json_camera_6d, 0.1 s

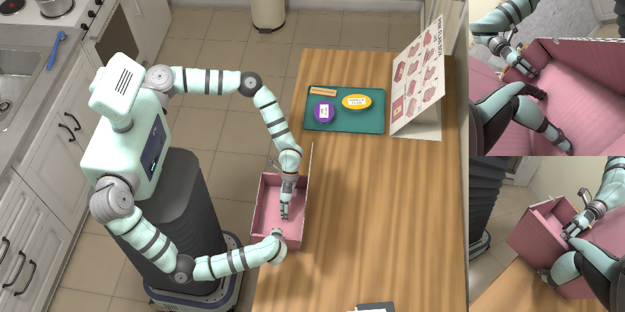R 146 310 1700, 14 57 81, 19 -82 54, 10, tips 14 32 102, 18 55 105, 3 56 104. L 189 181 1793, 13 59 80, 19 -80 57, 81, tips 13 12 102, 18 -89 104, 3 -90 105. Base. Camera 2454, -13 -57 -81
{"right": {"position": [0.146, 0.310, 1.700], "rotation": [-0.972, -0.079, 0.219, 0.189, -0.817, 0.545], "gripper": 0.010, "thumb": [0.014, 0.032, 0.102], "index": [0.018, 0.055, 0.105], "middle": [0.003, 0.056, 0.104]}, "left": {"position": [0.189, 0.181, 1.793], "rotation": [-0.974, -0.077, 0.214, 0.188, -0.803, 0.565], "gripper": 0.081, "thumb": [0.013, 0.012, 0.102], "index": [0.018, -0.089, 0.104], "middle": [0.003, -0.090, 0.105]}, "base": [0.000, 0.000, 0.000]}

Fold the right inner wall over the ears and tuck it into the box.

{"right": {"position": [0.147, 0.309, 1.700], "rotation": [-0.973, -0.079, 0.218, 0.188, -0.818, 0.544], "gripper": 0.000, "thumb": [0.016, 0.053, 0.092], "index": [0.017, 0.039, 0.099], "middle": [0.003, 0.050, 0.102]}, "left": {"position": [0.189, 0.183, 1.800], "rotation": [-0.975, -0.082, 0.209, 0.185, -0.818, 0.544], "gripper": 0.074, "thumb": [0.013, 0.011, 0.103], "index": [0.017, -0.089, 0.104], "middle": [0.003, -0.082, 0.108]}, "base": [0.000, 0.000, 0.000]}
